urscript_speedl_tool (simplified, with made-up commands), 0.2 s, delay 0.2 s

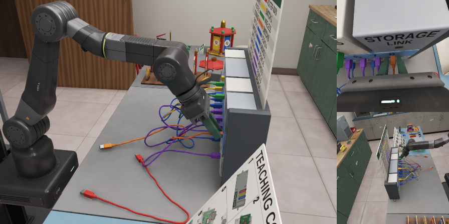R 134 450 709, 57 82 -9, -15 0 -99, 23. Base. Camera 591, 0 48 88, 100 0 0

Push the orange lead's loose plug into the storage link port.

speedl(in_tool([0.017, -0.008, -0.200, -0.04, 0.00, 0.05]), a=5)
rq_move(202)
set_base([0.000, 0.000, 0.00])
